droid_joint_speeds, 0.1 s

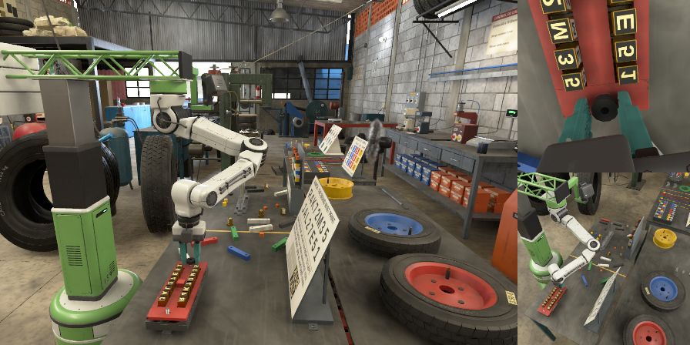R joints 9 74 107 106 -69 -79 -33, 490 -358 70, 0 0 -100, -100 -6 0, 31. Torso joints 504. Base. Camera 749 -1230 588, -5 97 -25, 100 5 1

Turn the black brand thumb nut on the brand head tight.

[-0.07, -0.24, -0.19, 0.00, 0.17, -0.26, -1.87, 0.67, 0.000, 0.000, 0.000, 0.00]
